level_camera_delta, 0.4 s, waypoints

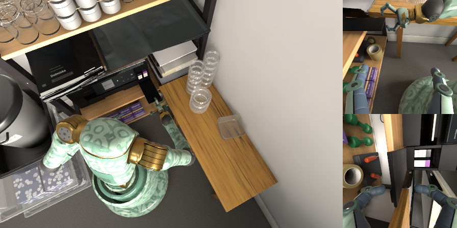R -104 1100 514, -44 25 86, -11 -97 23, 35, tips 0 -23 85, 0 23 85. L -262 1049 358, 73 58 37, 45 0 -89, 83, tips 0 50 96, 0 -49 97. Camera 1131, 0 93 36, 100 0 0

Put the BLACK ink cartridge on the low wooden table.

R496461504479500489501t500500500i500501501 L500500500
